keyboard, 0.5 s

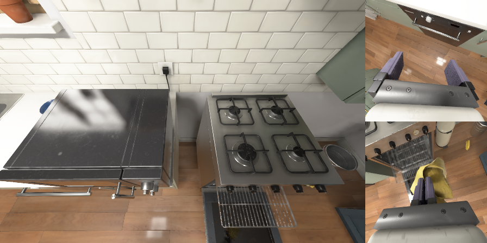R 635 464 -288, 12 74 66, 98 0 -18, 3. L -630 434 -159, -44 79 43, 90 37 24, 94. Base. Head 6 57. Camera 1543, 0 84 54, 100 0 0

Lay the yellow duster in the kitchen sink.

R> x3 B -4 38 0.0
